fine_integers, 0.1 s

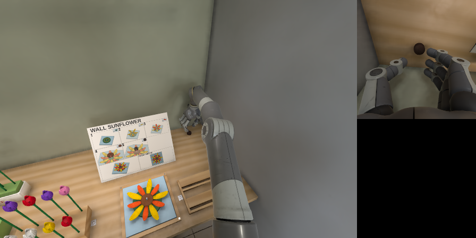R 852 -41 63, 12 8 -99, -31 95 4, 46, tips 0 -35 176, 30 33 178, 0 33 178, -30 33 178. Base. Camera 26 146 751, 80 -10 -60, -13 -99 0
85173,-4070,6349,-4666,29734,954,4560,0,-3547,17579,3034,3295,17786,0,3342,17785,-3034,3291,17762,0,0,0

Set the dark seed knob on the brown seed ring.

85127,-4050,6289,-4654,29735,958,4619,0,-3581,17567,3034,3336,17795,0,3383,17793,-3034,3332,17771,4,0,0
